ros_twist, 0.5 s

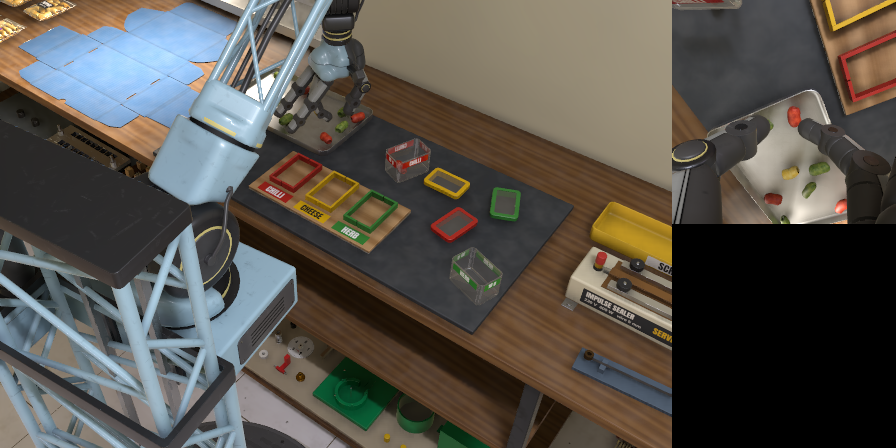R 730 145 118, 0 -1 -100, -83 55 0, 27, tips 0 -26 176, 30 123 159, 0 24 178, -30 125 157. Base. Camera -444 -563 1119, 61 37 -70, 52 -86 0

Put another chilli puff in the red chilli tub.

twist: {linear: {x: 0.001, y: 0.055, z: -0.066}, angular: {x: -0.01, y: -0.03, z: -0.07}}
gripper: {position: 0.028}
thumb: {thumb_x: 0.000, thumb_y: 0.000, thumb_z: 0.000}
index: {index_x: 0.000, index_y: 0.000, index_z: 0.000}
middle: {middle_x: 0.000, middle_y: 0.000, middle_z: 0.000}
ring: {ring_x: 0.000, ring_y: 0.000, ring_z: 0.000}
cmd_vel: {linear: {x: 0.000, y: 0.000}, angular: {z: 0.000}}
